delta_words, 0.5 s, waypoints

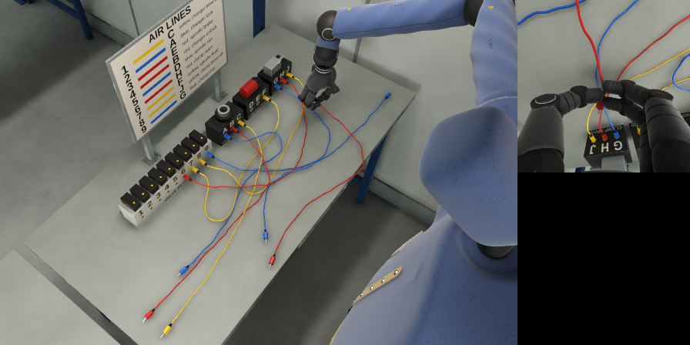R 211 1284 1165, -1 100 7, -85 3 -52, 0, tips 0 -12 158, 15 6 159, -15 11 161. Base. Camera 2230, 0 83 56, 100 0 0

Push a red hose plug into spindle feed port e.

R left 148 down 29 near 5 tipaway 2 ccw 25t500504498i500499499m500496498 B500500500
